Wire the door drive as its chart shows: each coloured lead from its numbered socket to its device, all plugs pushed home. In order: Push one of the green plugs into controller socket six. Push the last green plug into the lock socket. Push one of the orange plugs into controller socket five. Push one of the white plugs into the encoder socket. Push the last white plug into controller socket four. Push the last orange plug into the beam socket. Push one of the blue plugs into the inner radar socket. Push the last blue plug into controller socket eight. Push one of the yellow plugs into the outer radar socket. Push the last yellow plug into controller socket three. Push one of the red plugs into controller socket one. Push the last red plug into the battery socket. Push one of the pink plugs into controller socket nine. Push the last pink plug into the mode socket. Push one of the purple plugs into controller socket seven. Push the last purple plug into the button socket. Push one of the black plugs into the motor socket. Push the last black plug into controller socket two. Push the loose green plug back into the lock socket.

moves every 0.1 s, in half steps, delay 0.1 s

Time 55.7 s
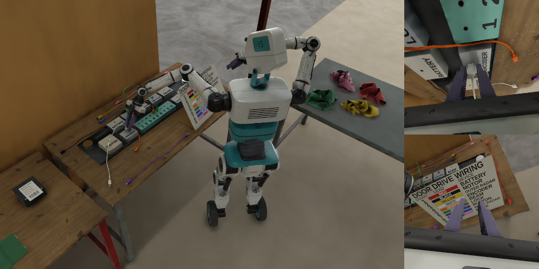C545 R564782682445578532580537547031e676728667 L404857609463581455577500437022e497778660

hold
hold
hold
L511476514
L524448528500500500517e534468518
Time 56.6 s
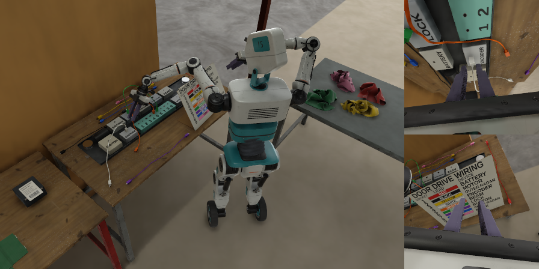C545 R564782682445578532580537547031e676728667 L412838619460581457575503434039e510766665

L525466469513480516500
L533482437522450520500
L538490421526436528500
L541494417527430534500e502506502
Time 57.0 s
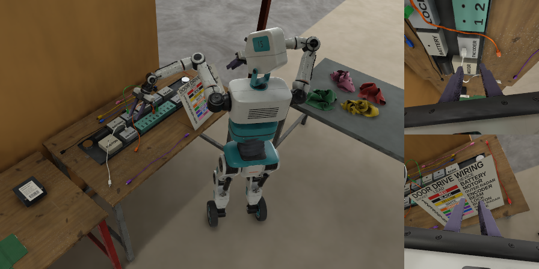C545 R564782682445578532580537547031e676727667 L419832608459581457589524461039e514762666

L539496415528430537500
L535496416528432541500
L531498417529434543500e491496496
L527500419531438545500
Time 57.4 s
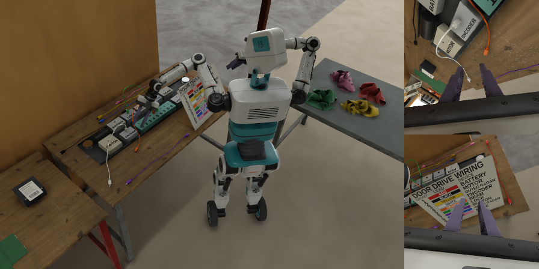C545 R564782682445578532580537547031e676728667 L426831590458578453582554516039e513762665

L521500421531442547500
L517500421531444547500
L512504426531448547500
L508504427531452547500
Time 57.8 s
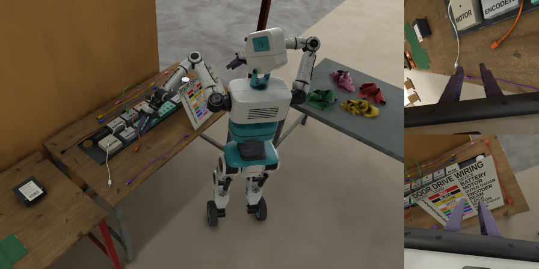C545 R564782682445578532580537547031e676728667 L430832572451573453543567560039e506757661

L504504428531454547500e452528483
L498504429533454546500e445542480
L490506429536454550500e437538469
L485510423539454552500e430528456
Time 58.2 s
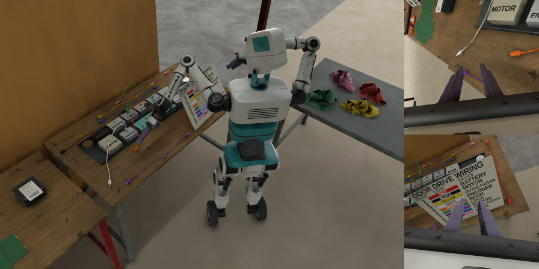C545 R564782682445577532580537547031e676728667 L430833556443566452493555583039e494763655

L480514420540452551500e428520443
L473518422542450551500
L462522422542450549500
L453528426541448541500
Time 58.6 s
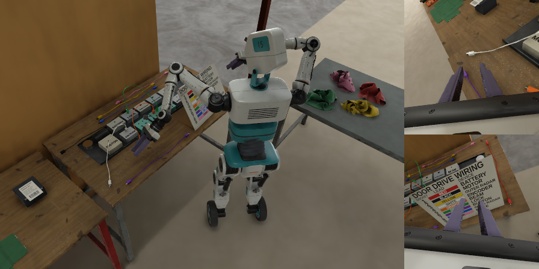C545 R564782682445577532580537547031e676728667 L424837539437559449447515583039e478765640

L444534433534446528500
L439540447527448515500
L436540462519454502500
L438538473513458493500
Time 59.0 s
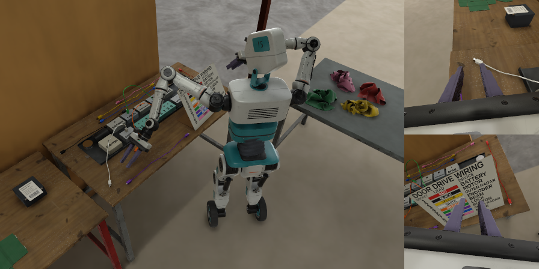C545 R564782682445577532580537547031e676728667 L412846526451563440418491557039e470759622

L441536481508464488500
L445536488505470485500
L449534491501476485500
L458532492500482490500
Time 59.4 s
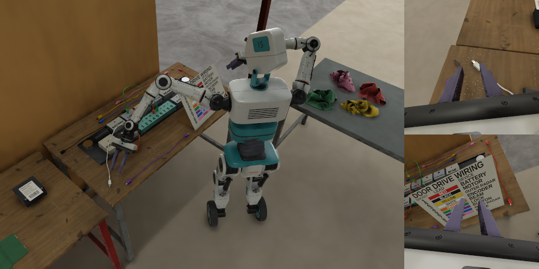C545 R564782682445577532580537547031e676728667 L400855523474570433406498535039e465760602

L473530485501490496500
L486526480
L493514485500500500500
hold
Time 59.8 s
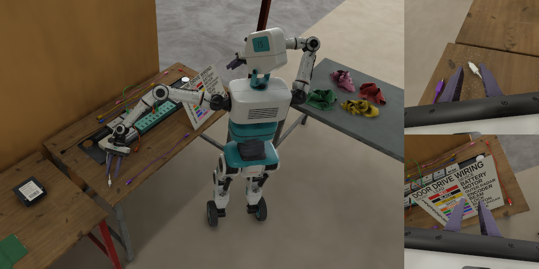C545 R564782682445578532580537547031e676728667 L396860520479571433404500530039e463768595

hold
hold
L494516489500494500500
L490530480500488500500
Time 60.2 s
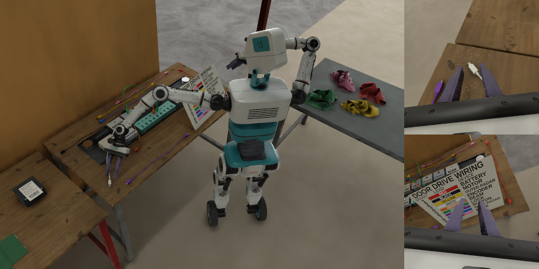C545 R564782682445578532580537547031e676728667 L395861519480571432404500528039e462770594

L492536477500488500500
L493530483500490502500
L496524491500494502500
L497520494500496500500
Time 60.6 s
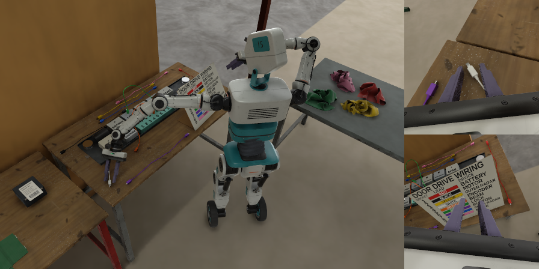C545 R564782682445578532580537547031e676728667 L394868515485571431402500520039e462779586

L498512498
hold
hold
L500502500500502500461
hold
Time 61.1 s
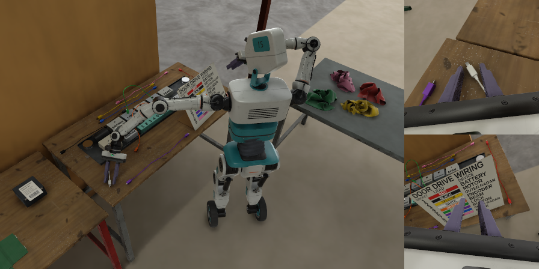C545 R564782682445578532580537547031e676728667 L394869515486571431402500520039e462781585

L500502500500500500500
hold
hold
hold
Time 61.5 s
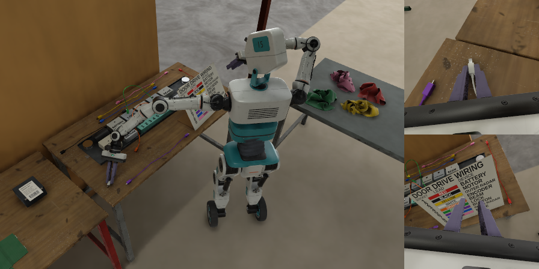C545 R564782682445578532580537547031e676728667 L393869515486571431402500520014e462781585

hold
hold
L502476498
L500452500502500500500
L498436509509502496500
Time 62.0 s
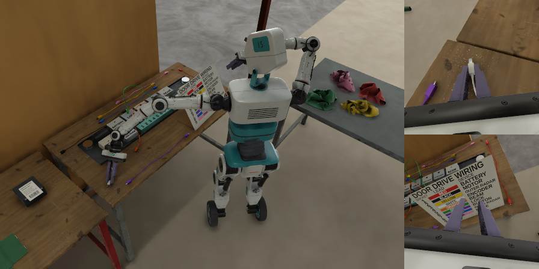C545 R564782682445578532580537547031e676728667 L393864515486571431402500520014e462777588

L497432515519504492500
L497426527525504491500
L499420539528504488500
L503414557530502488500e510454510
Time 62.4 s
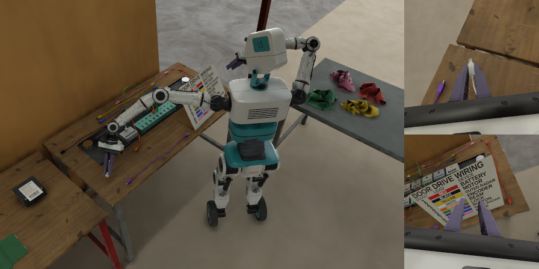C545 R564782682445578532580537547031e676728667 L393848520489583445403502524014e463766590

L506412574529500490500e508458523
L513416587521498492500
L521422596515498493500
L526428601509498494500
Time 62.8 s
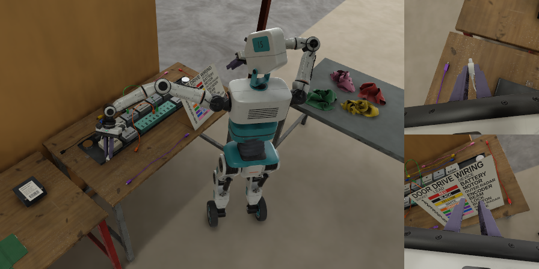C545 R564782682445578532580537547031e676728667 L396829539493591460403503524014e467754598

L532436604
L537444605501500494500
L539450607498500492500
L543456608498500492500
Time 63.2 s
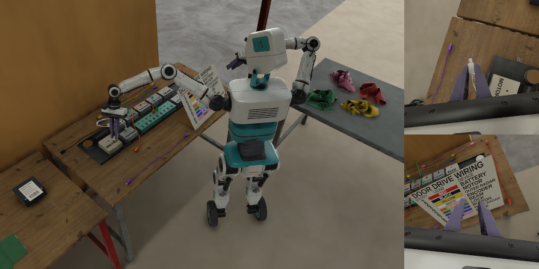C545 R564782682445578532580537547031e676728667 L403816561496592461403506524014e475742615

L546462611500502490500e543470565
L548464613502502487500e541476553
L549468615503502485500e538484548
L551474618507502482500e534490538
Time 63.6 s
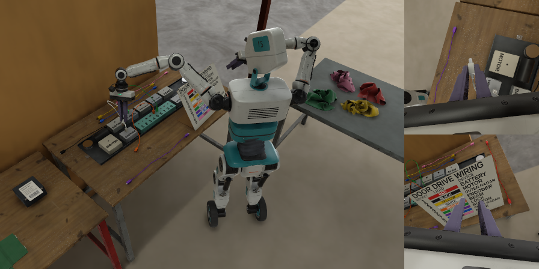C545 R564782682445578532580537547031e676727667 L413807586502592462404513526014e484737628

L554478622513504481500e528490527
L556484624518506478500e521488516
L557488627526508475500e513488504
L555500628535512473500e502488489
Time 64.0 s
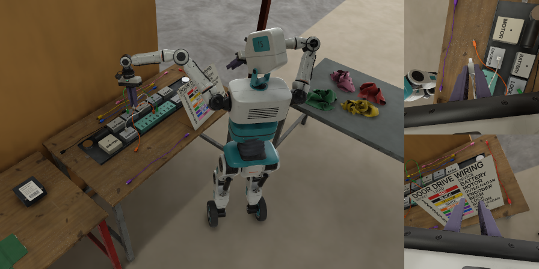C545 R564782682445578532580537547031e676727667 L425803613515595474409523533014e490734632

L553512626545512471500e493492477
L549528615555512471500e478496461
L540542600562514472500
L526556581564512475500
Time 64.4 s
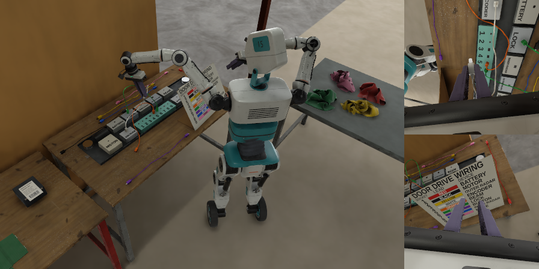C545 R564782682445578532580537547031e676728667 L435808638534594509419524553014e486733625

L513568559563508480500
L505578536557504487500
L498586519549500492500
L493592507540498496500e449554438
